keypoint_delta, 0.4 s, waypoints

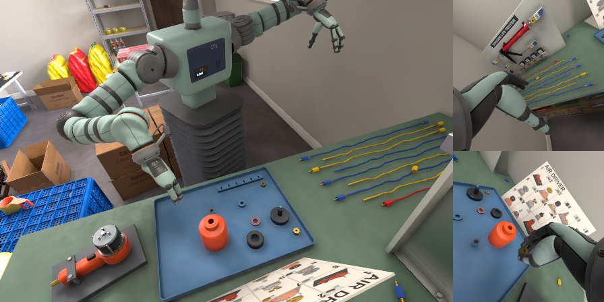R -180 441 366, 1 100 0, 60 -1 -80, 10, tips 13 28 104, 20 50 105, 6 50 105. L 310 247 813, 0 100 0, -68 0 74, 81, tips 13 10 103, 18 -89 104, 3 -90 105. Base. Camera 609, -6 64 77, 100 10 0

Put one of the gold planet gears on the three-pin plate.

R363504447508500493489500505t501509497i499495498m500495498 L500500500500500500500500500 B500500500
